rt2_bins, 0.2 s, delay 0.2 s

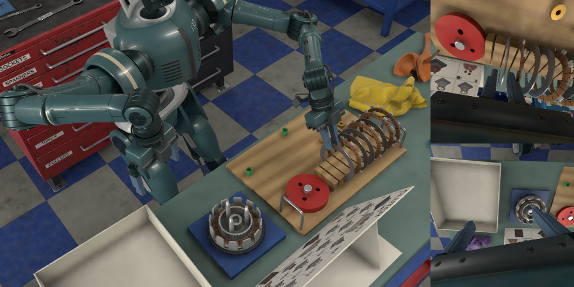R 360 -389 1187, 0 0 -100, 0 100 0, 110. L 595 72 999, 40 -11 -91, 25 97 0, 20. Base. Camera 902 -828 2032, -43 51 -74, 81 59 -6

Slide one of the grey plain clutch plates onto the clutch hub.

0 128 128 128 128 128 128 0 128 127 128 128 128 128 209 128 128 128
